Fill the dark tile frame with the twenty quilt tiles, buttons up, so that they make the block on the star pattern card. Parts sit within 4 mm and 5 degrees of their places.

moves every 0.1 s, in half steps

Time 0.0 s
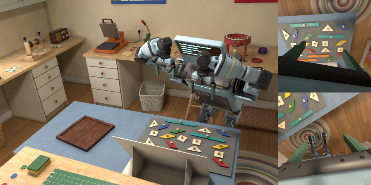C528 R534673614499600500424500564110e498656671 L578676547499600500577500436110e648651534

hold
R500496500 L500496500e496506495
R501486502e504482505 L501486502e490508491
R501474502e506470508 L501472502e484504490
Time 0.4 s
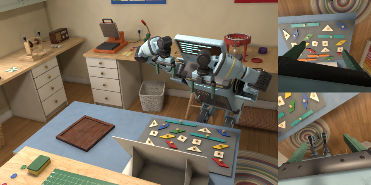C528 R534671614499600500423500564110e499655671 L578673548499600500577500436110e647652534

R501462502e508462506 L501462502498500501500e485492494
R501454502498500501500e508458504 L500454500e490476503
R500450500e508456501 L500450500e494462508
R500452500e507456502 L500452500e499458508
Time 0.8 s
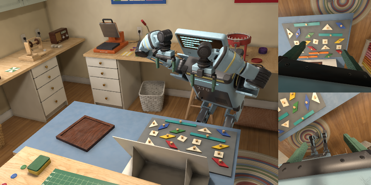C528 R535661614499600499423500564110e501645672 L578663548499600499577500436110e645647534

R500458500e505458503 L500458500e501458507
R500460500e507458505 L500460500e504458507
R500460500e507458505 L500460500e502458509
R500460500e507460502 L500460500e501460507
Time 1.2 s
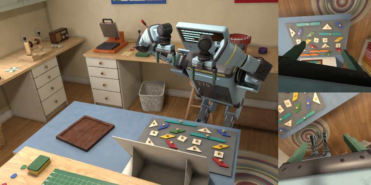C528 R535651614499600499424500564110e502636673 L579654548499600499577500436110e645638536

R500462500e504462502 L500462500e501462507
R500462500e505462503 L500464500e502462506
R499462498e505460503 L500462500e501460507
R500462500e504460502 L500460500e501460507
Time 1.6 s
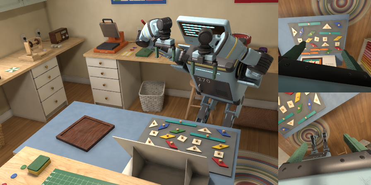C528 R535644614499600499424500564110e503627674 L579646548499600499577500436110e646629537

R500460500e504460502 L500460500e501460507
R500460500e504460502 L500462500e501460507
R499462498e504460502 L499462498e499462506
R499472498e503462503 L499470498e503464503
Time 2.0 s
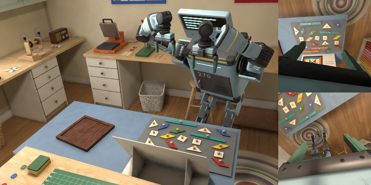C528 R535634614499600499424500564110e504619674 L578636548499600499577500436110e646620538

R499484498502500499500e501472504 L499484498e503474500
R499496498 L499498498502500499500
hold
L499500498
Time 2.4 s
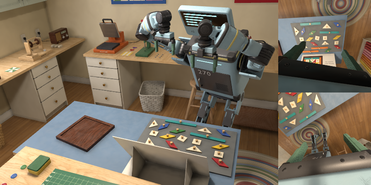C528 R534633614499600500424499564110e504615675 L578636547500600500577500436110e646617538

hold
hold
hold
hold
L501500502501498502500
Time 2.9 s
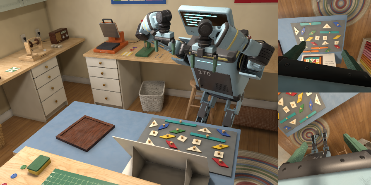C528 R534633614499600500424500564110e504615675 L578636547499600500577500436110e646617538

L500502503503498503500
L500504503505498503500
L500506500507496505500e503518487
L500508500508494506500
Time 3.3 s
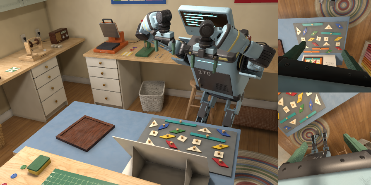C528 R534633614499600500424500564110e504615675 L578637548496600504578505438110e647619537

L501508502511494507500e504528483
L503508503514492507500e506532482
L503508500515490508500e510534481
L503508500516488510500e512538480
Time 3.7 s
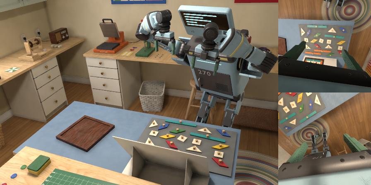C528 R534633614499600500424500564110e504615675 L578639548489598514582517445110e648626533

L504510499516486510500e512540480
L507508496519484510500e519544479
L511508494520482512500e523548478
L514506491523480512500e526554478
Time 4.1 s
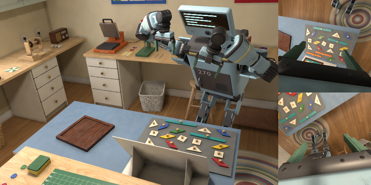C528 R534633614499600500424500564110e504615675 L580641547478594526586531459110e652636528

L517506489523478512500e525558480
Re500502500 L520506486525476511500e527560483
L524504482525474511500e534556485
R500500500 L529504479527472511500e538562486
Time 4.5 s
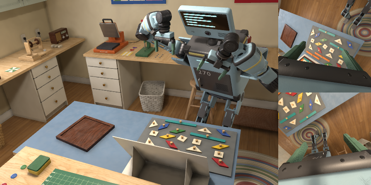C528 R534633614499600500424500564110e504615675 L584642544466587536588543480110e659648524

L532504476527468511500e541562490
L537506472526466510500e542564494
L540502470526466510500e547560497
L546504467529462510500e552560501
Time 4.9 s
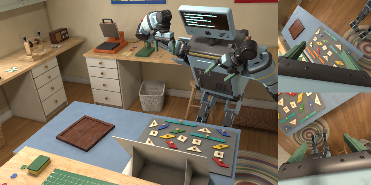C528 R534633614499600500424500564110e504615675 L593643537447573542584551516110e668662523

L552504465529460507500e556558505
L557504466529460507500e560552510
L560504466528460505500e563550513
L563504466528458505500e564546517
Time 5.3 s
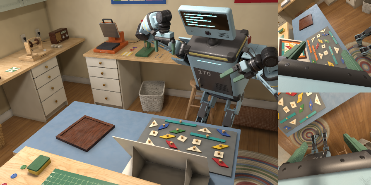C528 R534633614499600500424500564110e504615675 L606644529430561538570548553110e682674525

L565502469525456505500e563538520
L568498475524456504500e566532523
L567498478523456502500e566526526
L567496481523458502500e566518529
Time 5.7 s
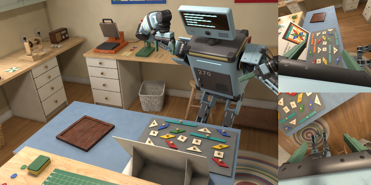C528 R534633614499600500424500564110e504615675 L621643524418553522546537581110e696682530

L567498486521458501500e568514532
L562498493518462500500e567506533
L553502498516466497500e561502533
L545506501515470496500e555498532
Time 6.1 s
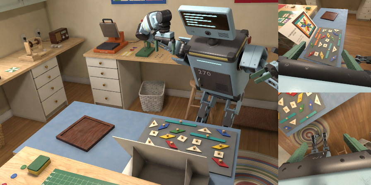C528 R534633614499600500424500564110e504615675 L634644522414551505520525595110e711684537

L537514503512474493500e548496530
L528520505511480491500e540494526
L522528508509486490500e537494526
L518534509508490488500e535492526
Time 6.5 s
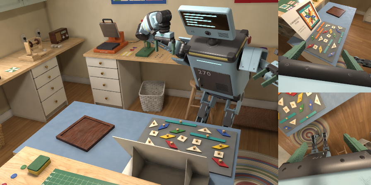C528 R534633614499600500424500564110e504615675 L640649523418557497508516598110e721683543

L513538510510494487500e529492523
L510540509508496485500e528490521
L509540511508498485500e527488519
L509538514508498485500e523488518
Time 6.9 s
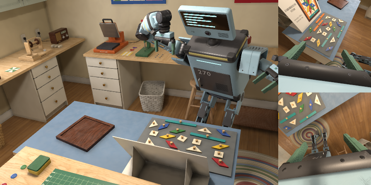C528 R534633614499600500424500564110e504615675 L643657526424565499506508599110e727682548

L509536514508498485500e523488518
L507534512507500486500e517486514
L506534513507500486500e516486513
L506532513507500486500e515486511
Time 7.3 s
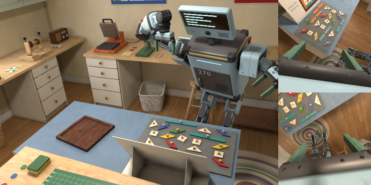C528 R534633614499600500424500564110e504615675 L644665529432573502506502600110e731679552

L506528513507500486500e512486508
L506526513505502488500e512486508
L504526515507502489500e513486510
L504522515505502491500e508486506
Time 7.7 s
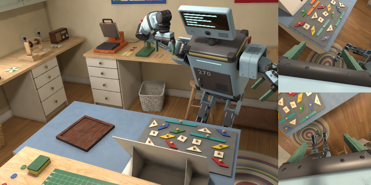C528 R534633614499600500424500564110e504615675 L645671532438578507507497600110e734676554

L505520512505502491500e507488505
L505520512505502491500e507488505
L502518512504500492500e507486505
L502514512504500492500
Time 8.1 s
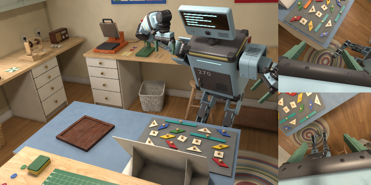C528 R534633614499600500424499564110e504615675 L646675534444582510507493600110e735673555

L502512509503502495500
L502510506503502495500
L502510506
L501508507502500496500e505492503
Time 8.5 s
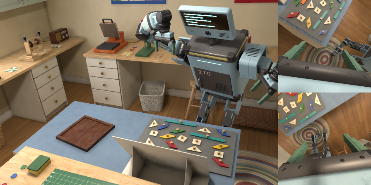C528 R534633614499600500424500564110e504615675 L646677536447584512508491599110e735673555

L501506504
L500502503502502499500
hold
L500502500
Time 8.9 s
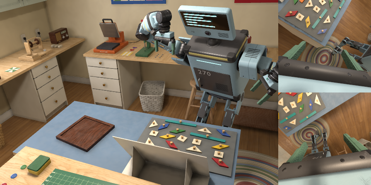C528 R534633614499600500424500564110e504615675 L646678536448584513508490599110e736671555

hold
hold
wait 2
L504504499502496499500
L509510498503492497500
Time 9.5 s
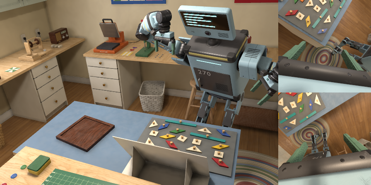C528 R534633614499600500424500564110e504615675 L647679536448584513506489599110e736672555

L515518496506488498500e511512517
L520528493510482497500e514516523
L529536491512476495500e514524530
L538540492513470494500e520526540
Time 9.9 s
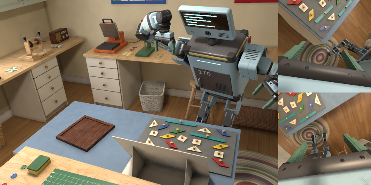C528 R534633614499600500424500564110e504615675 L652685535448585511491481598110e738676560

L546546493515464490500e523526546
L556550495517460489500e525522555
L567554496517456486500e527518564
L577554501517452483500e526512569
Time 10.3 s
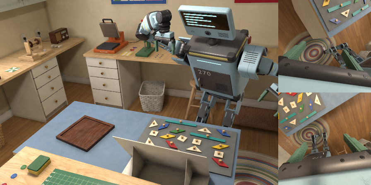C528 R534633614499600500424500564110e504615675 L664695534452588508463472589110e744681572

L584550508517450480500e529500575
L591548513515448477500e529492582
L597542516514448476500e525482580
L600532521512450474500e522476580
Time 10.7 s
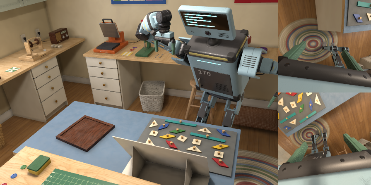C528 R534633614499600500424500564110e504615675 L686707537467594502424472559110e750680590

L601524525511452473500e517464574
L595516527508454472500e513460569
L587508529507460474500e510462562
L578502529505466475500e505464553
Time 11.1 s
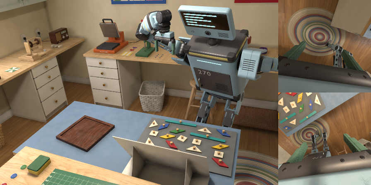C528 R534633614499600500424500564110e504615675 L705710542484599500407485533110e753672606

L569498526502470477500e501460546
L555494522502476480500e501466536
L541494515501482486500e499474524
L526496510501488492500
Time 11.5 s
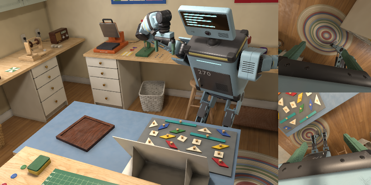C528 R534633614499600500424500564110e504615675 L718709547499600500401499513110e754665614

L511498504
hold
hold
hold
B500498497
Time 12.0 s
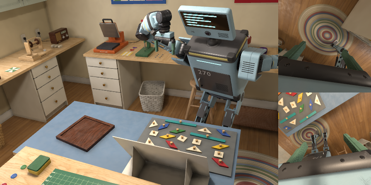C528 R534633614499600500424500564110e504615675 L718709547500600500401500512110e754664615

B501494489
B503489479
B504483468
B504478459
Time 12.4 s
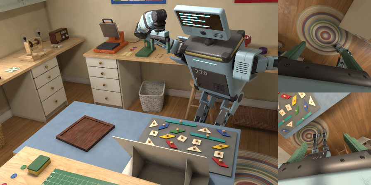C528 R526633624499600500429499570110e501615684 L705709544499600500402499519110e747664610

B505474451
B505470444
B506467438
L499498502 B506465435
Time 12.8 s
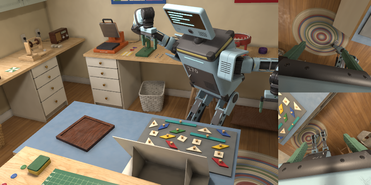C528 R510633651499600500442499582110e496615713 L671709540500600500407500536110e726664599

B506465434
B506465434
B506466436
B506467438
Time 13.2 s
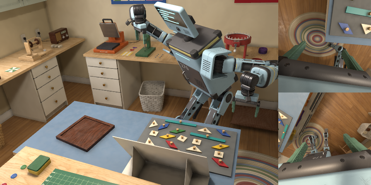C528 R498633684499600500460500592110e497615748 L634708543500600500416500554110e698664590

B505469443
B505473451
B504478458
B503483467
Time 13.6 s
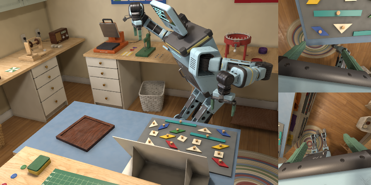C528 R493633710499600500473500596110e502615774 L607708551500600500425500566110e676664587

B502489478
B501494489
B503497496
B508496498
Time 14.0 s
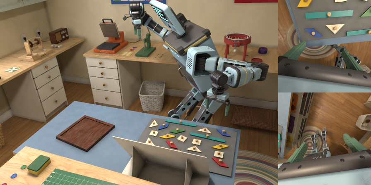C528 R492633715499600500476500597110e504615782 L601708553500600500427500568110e670664586

B515493497
B524488495
B532483494
B538479493
